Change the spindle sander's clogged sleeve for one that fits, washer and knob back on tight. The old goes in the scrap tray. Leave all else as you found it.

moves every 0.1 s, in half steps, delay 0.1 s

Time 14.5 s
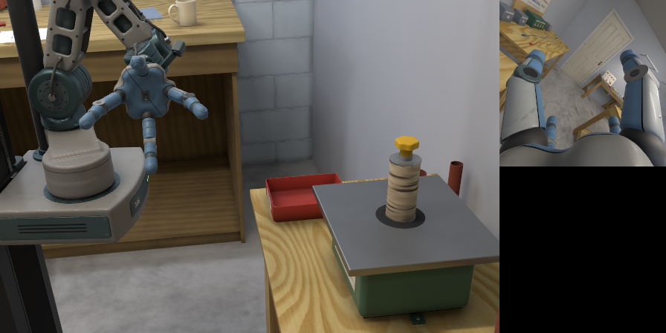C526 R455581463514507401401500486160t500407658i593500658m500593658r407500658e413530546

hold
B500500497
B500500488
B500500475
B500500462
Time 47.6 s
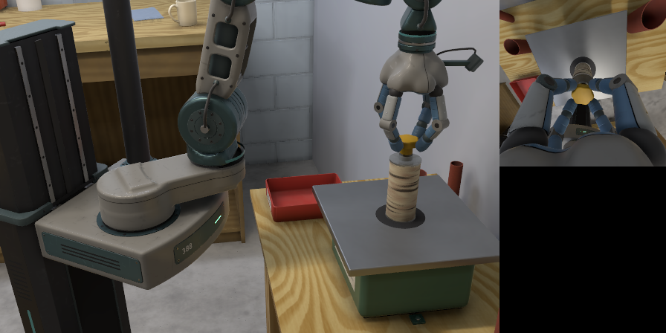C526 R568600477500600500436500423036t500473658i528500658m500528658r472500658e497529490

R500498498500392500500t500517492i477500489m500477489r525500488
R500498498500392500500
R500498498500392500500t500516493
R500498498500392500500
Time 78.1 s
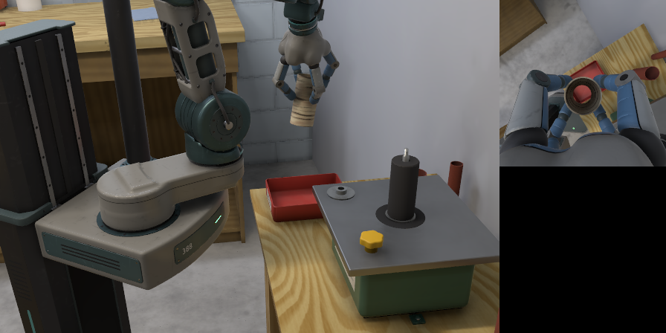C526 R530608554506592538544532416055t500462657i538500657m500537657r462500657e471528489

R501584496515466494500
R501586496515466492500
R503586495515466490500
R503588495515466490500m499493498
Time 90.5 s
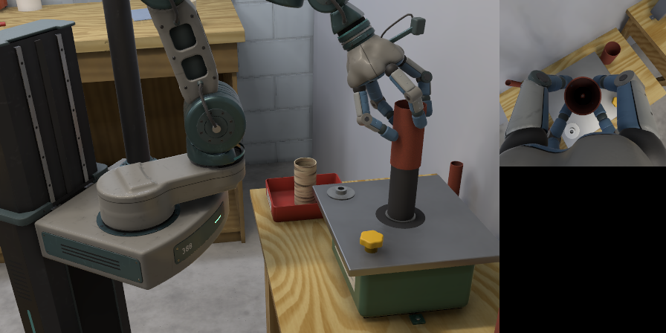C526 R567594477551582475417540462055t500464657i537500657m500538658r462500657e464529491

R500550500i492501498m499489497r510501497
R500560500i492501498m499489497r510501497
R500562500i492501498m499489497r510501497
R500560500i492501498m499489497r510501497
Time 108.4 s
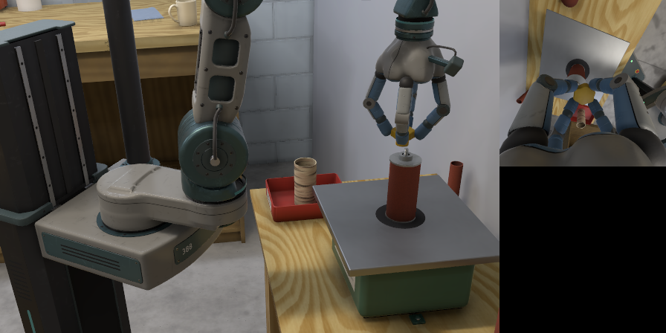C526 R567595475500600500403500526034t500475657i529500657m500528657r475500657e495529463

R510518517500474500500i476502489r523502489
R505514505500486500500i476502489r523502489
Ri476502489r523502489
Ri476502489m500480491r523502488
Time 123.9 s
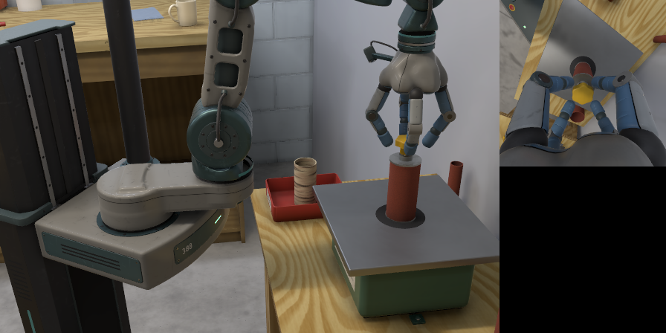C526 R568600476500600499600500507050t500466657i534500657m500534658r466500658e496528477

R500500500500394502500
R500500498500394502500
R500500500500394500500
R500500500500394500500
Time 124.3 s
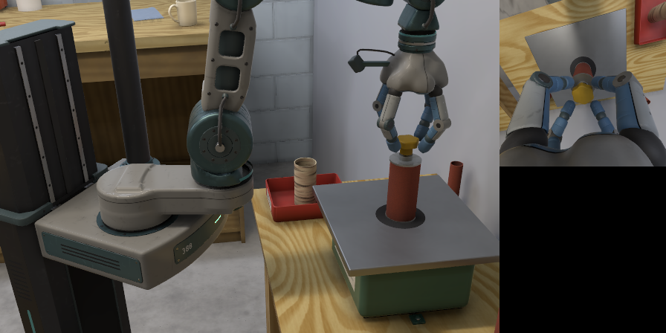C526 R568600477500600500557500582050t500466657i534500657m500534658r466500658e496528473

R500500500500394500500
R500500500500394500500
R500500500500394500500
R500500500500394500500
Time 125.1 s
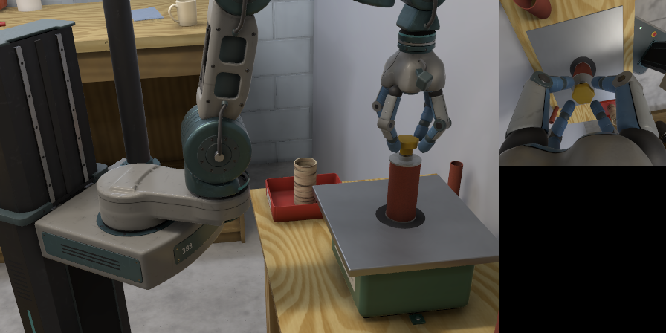C526 R568600477500600500423500564050t500466657i534500657m500534658r466500658e497529465

R500500498500410500500
R500500498500428500500
R500498500500460500500
R500500500500486500500
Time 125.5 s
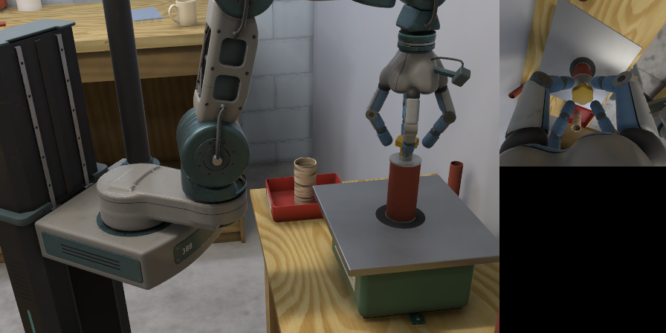C526 R568600477500600499401500517050t500466657i534500657m500534658r466500658e497529463

R500500500
hold
Rt500505500i495500500m500495500r505500500
R500500500500502500500
R500500500500504500500t500505500m500495500r505500500
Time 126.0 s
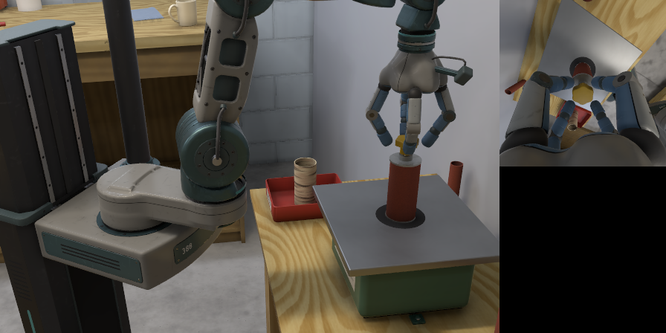C526 R568600477500600499401500517045t500469657i532500657m500532658r468500658e497529463

R500500500500504500500t500505500i495500500m500495500r505500500
R500500500500504500500t500505500i495500500m500495500r505500500
R500500500500504500500t500499500i499500500m500499500r502500500
R500500500500510500500t500505497i492500496m500491496r509500496
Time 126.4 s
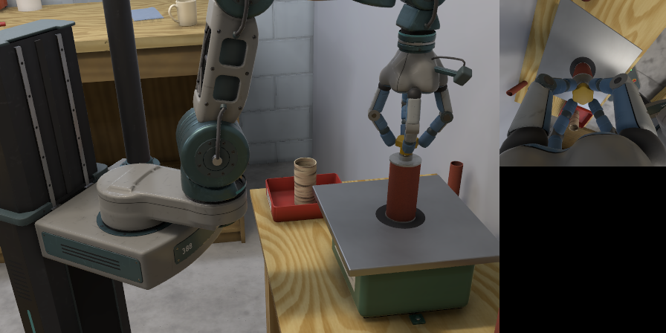C526 R568600477500600499402500520037t500472658i528500658m500529658r472500658e497529463

R500502500500536500500t500511495i484500493m500482492r517500492
R500500500502564500500t500516493i477500489m500476488r523500488
R500500500500588500500t500514494i478500490m500477489e496498517
R500500500500600500500m500478489r522500489
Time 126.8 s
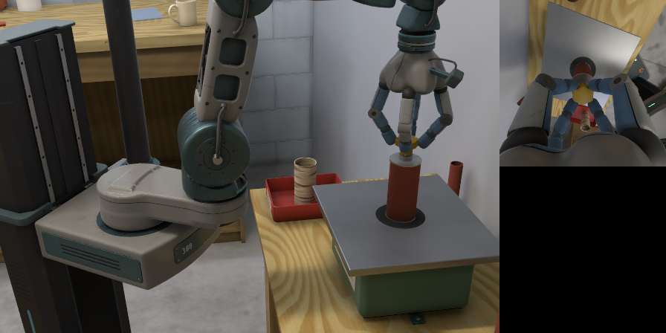C526 R568600476500600500414500551034t500474657i527500657m500527657r474500657e497529465

R500500500500606500500
R500500500500606500500
R500500500500606500500
R500500500500606500500
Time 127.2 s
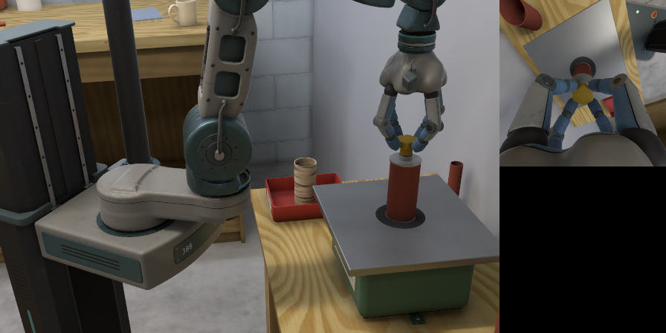C526 R568600476500600500484500599034t500474657i527500657m500527657r474500657e496528469

R500500500500606500500
R500500500500606500500
R500500500500606500500
R500500500500606500500
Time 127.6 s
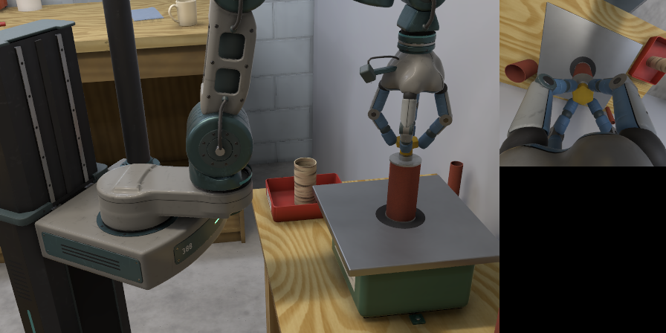C526 R568601476500600500559500581034t500474657i527500657m500527657r474500657e496528472

R500500500500606500500
R500500500500606500500
R500500500500606500500e500500526
R500500500500606500500
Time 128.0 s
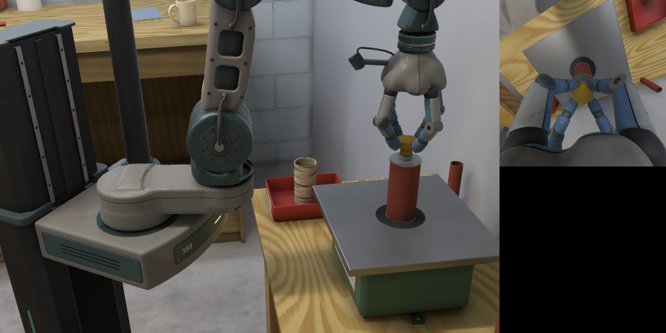C526 R568601476500600500599500515034t500474657i527500657m500527657r474500657e496528476

R500500500500606500500
R500500500500606500500
R500500500500606500500
R500500500500606500500
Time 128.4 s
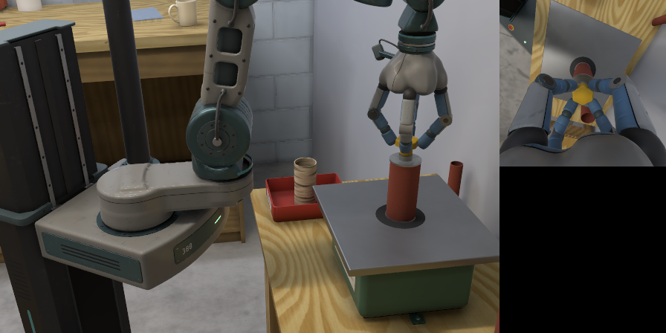C526 R568601477500600500580500440034t500474657i527500657m500527657r474500657e496528481

R502500500498606500500
R502500500498606500500
R500500500500606498500
R500500500500606498500
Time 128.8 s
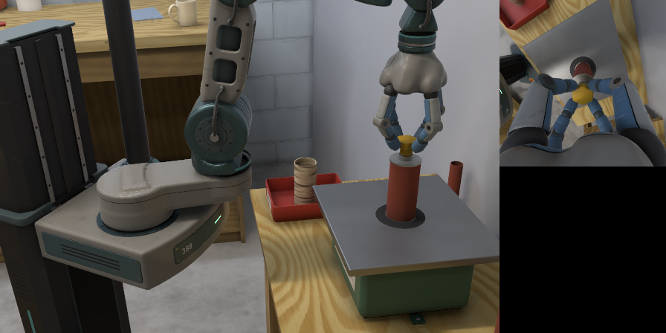C526 R568601477500600500514500401034t500474657i527500657m500527657r474500657e496528484

R500500500500606500500
R502500500500606500500
R500500500500606500500
R500500500500604500500
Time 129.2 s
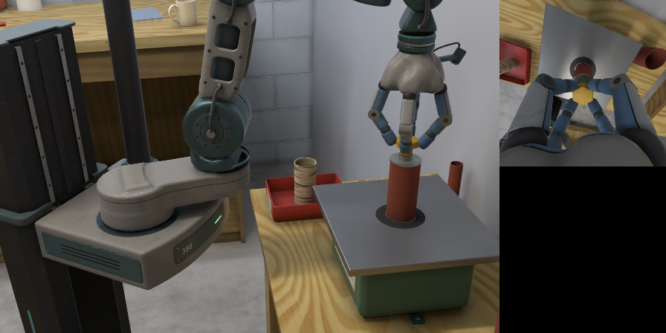C526 R568601477500600500440500420034t500474657i527500657m500527657r474500657e497529487

R500500500500592500500
R500498500500572500500
R500498500500540500500
R500500500500514500500
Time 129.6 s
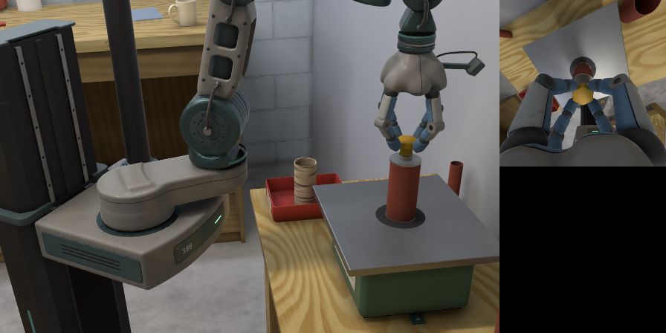C526 R568601477500600500408500461034t500474657i527500657m500527657r474500657e497529489

hold
hold
hold
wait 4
R500500500500498500500t500507497i489500495m500489495r511500495
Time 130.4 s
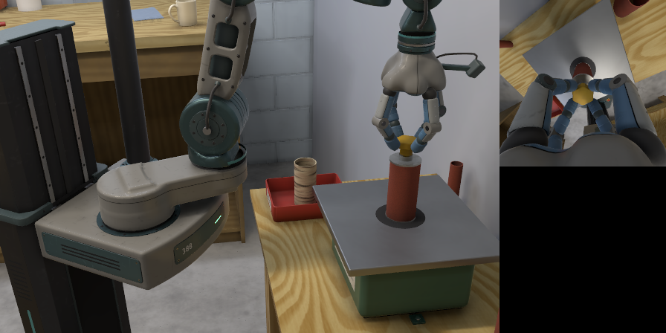C526 R568601477500600500408500462034t500474657i527500657m500527657r474500657e497529489

Rt500501500i499500500m500501500r499500500
R500500500500496500500t500498500i502500500m500502500r498500500
R500500500500490500500t500496500i504500500m500504500r496500500
R500502500500464500500t500494500i506500500m500505500r494500500
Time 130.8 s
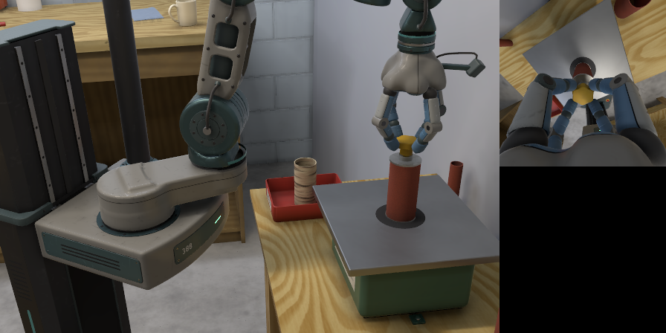C526 R568601477500600500409500458040t500471657i529500657m500530657r471500657e497529489

R500502500500434500500t500494500m500505500
R500500498500412500500t500497500m500503500
R500498498500400500500
R500500500500396500500
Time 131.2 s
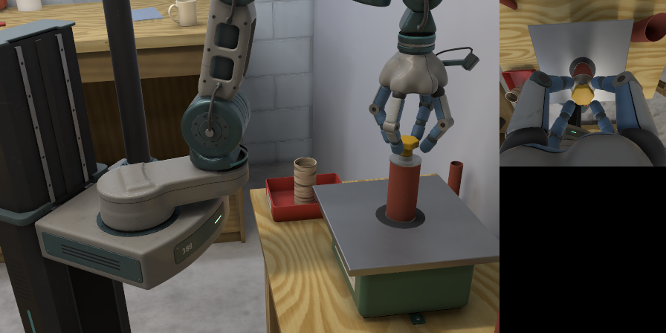C526 R568601477500600500449500414049t500466657i534500657m500534657r466500657e496529487

R500500500500394500500
R500500500500394502500t500500501
R500500500500394502500
R500500500500394500500
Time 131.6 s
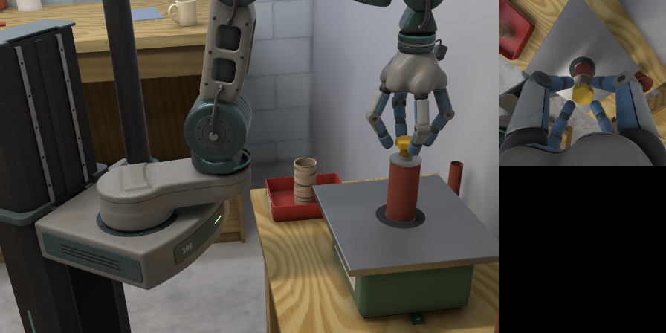C526 R568601477500600500525500403049t500466658i534500657m500534657r466500657e496528483

R498500500500394500500
R500500500500394500500
R500500500500394500500
R500500498500394500500e500500488
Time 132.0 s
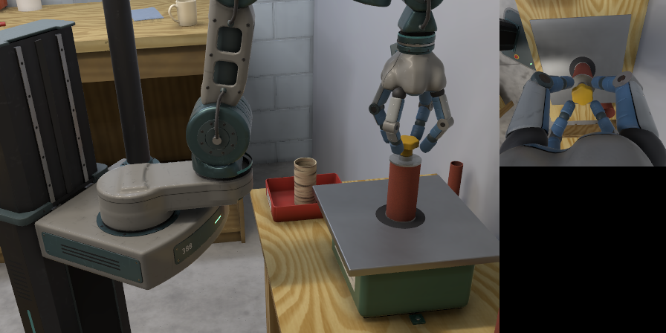C526 R568601477500600500586499450049t500466658i534500657m500534657r466500657e496528480

R500500498500394502500
R500500500500394502500
R500500500500394500500
R500498500500394500500
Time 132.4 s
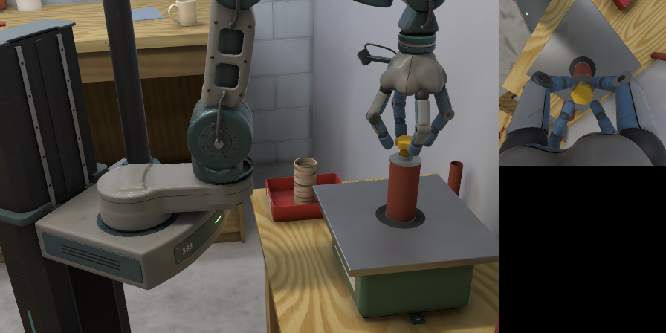C526 R568601477500600500594500535049t500466658i534500657m500534657r466500657e496528476

R500498500500394500500
R500500500500394500500
R500500498500394500500
R500500500500394500500
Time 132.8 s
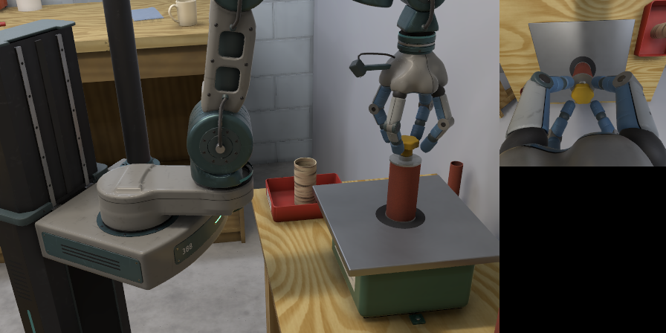C526 R568601477500600500549500587049t500466658i534500657m500534657r466500657e496528472

R500500500500394500500
R500500500500394500500
R500500500500394500500
R500500500500394500500
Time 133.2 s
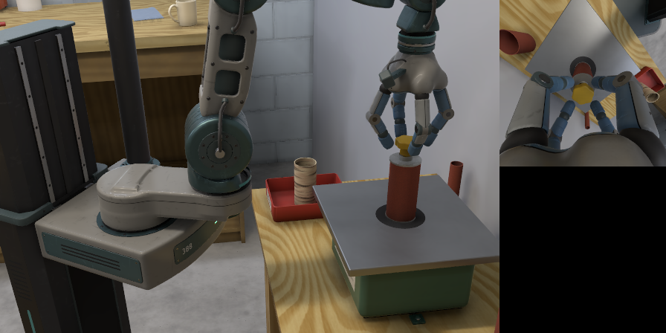C526 R568601477500600500473500596049t500466658i534500657m500534657r466500657e496528468

R500500500500394500500
R498500500500394500500
R500500498500396500500
R500500498500410500500
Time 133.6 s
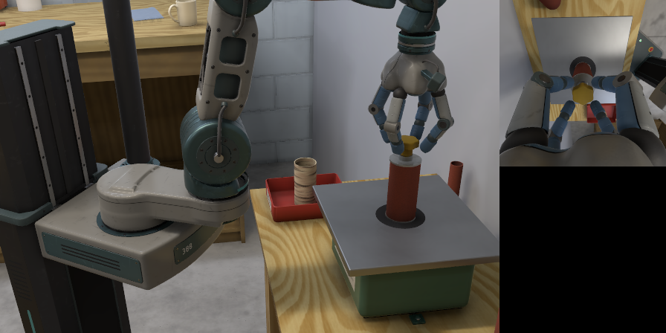C526 R568601476500600500409500541049t500466658i534500657m500534657r466500657e497529465

R500500500500430500500
R500500500500460500500
R500500500500486500500
hold
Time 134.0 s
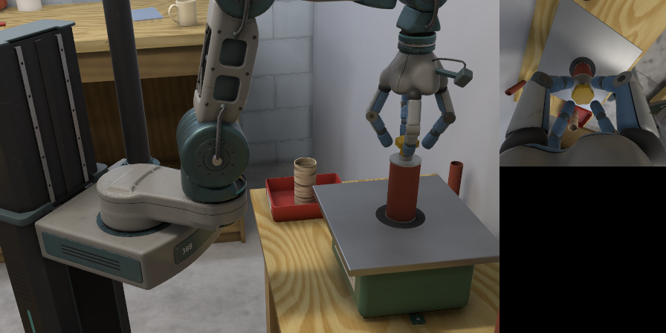C526 R568601477500600500401500517049t500466658i534500657m500534657r466500657e497529463

hold
Rt500506500i495500500m500495500r505500500
R500498500500504500500
Rt500506500i495500500m500495500r505500500
R500500500500504500500t500506500i495500500m500495500r505500500
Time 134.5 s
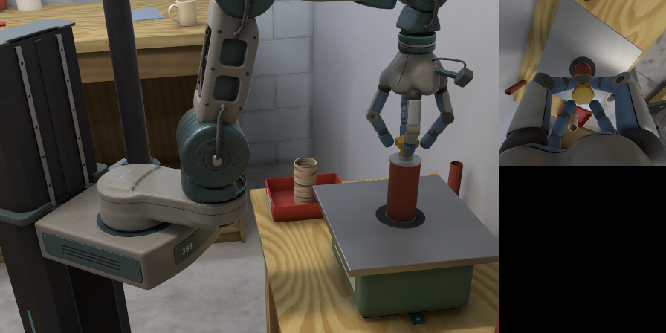C526 R568601477500600500402500518040t500471658i530500657m500530657r470500657e497529464

R500500500500504500500t500501499i495500500m500495500r505500500
R500500500500510500500i501500500m500500499r505500500
R500502500500536500500t500508497i492500497m500492497r508500497
R500502500500566500500t500514495i483500493m500483493r516500493
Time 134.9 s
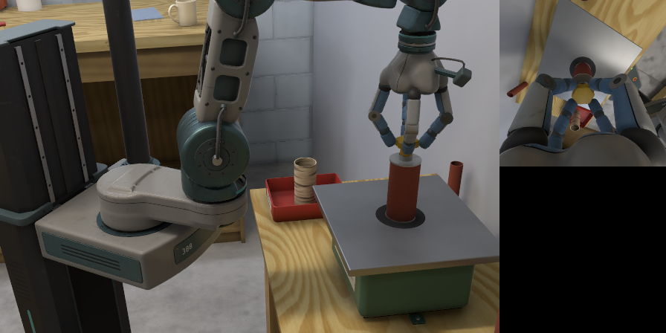C526 R568601477500600500405500531037t500473657i529500658m500528657r473500658e497529464

R500500498500588500500t500516494i478500490m500479491r520500490
R498500500500600500500t500517493i477500489m500477489r522500489
R498500500500606500500e495496521
R498500500500606500500t500516493r521500489
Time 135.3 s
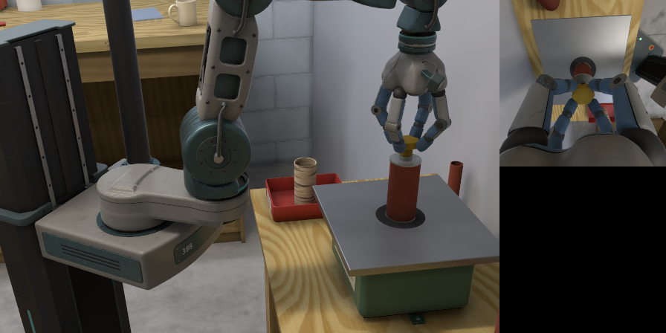C526 R568601477500600500440500580034t500474657i527500657m500527657r474500657e497528467

R498500500500606500500
R500500500500606500500
R500500500500606500500
R500500502500606500500
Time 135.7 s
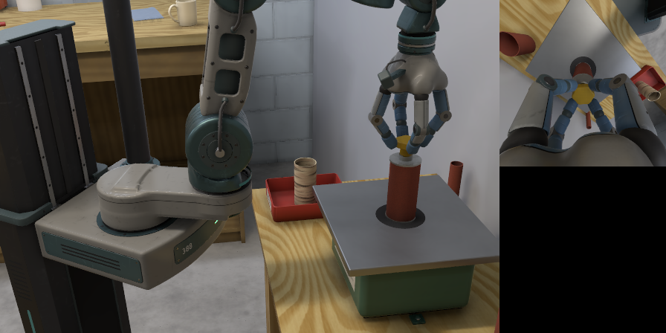C526 R568601476500600500514500599034t500474657i527500657m500527657r474500657e496528471

R500500502500606500500
R500500502500606500500
R500500502500606500500
R500500502500606500500
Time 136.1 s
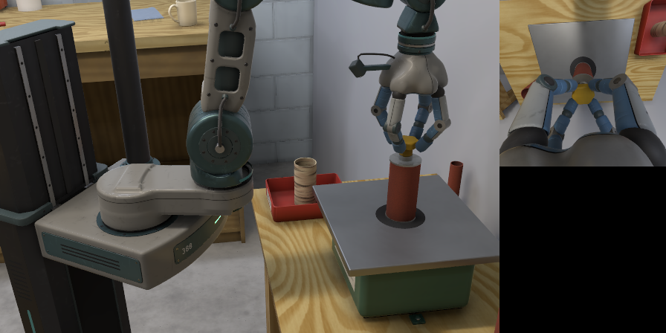C526 R568601476500600500580500560034t500474657i527500657m500527657r474500657e496528474

R500500502500606500500
R500500502500606500500
R502500502500606500500
R502500502500606500500
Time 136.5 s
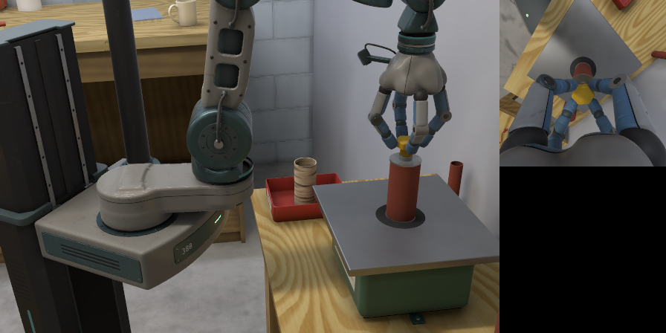C526 R567601476500600500599500485034t500474657i527500657m500527657r474500657e496528478

R502500500500606498500
R502500500500606498500
R502500500500606500500
R502500500500606500500
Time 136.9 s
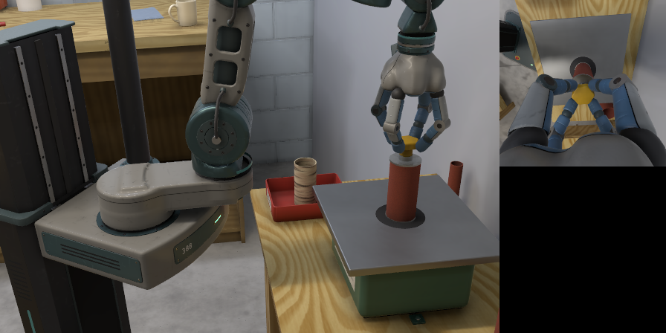C526 R567601477500600500551500414034t500474657i527500657m500527657r474500657e496528482

R502500500500606500500
R502500500500606500500
R502500500500606500500
R502500500498606498500
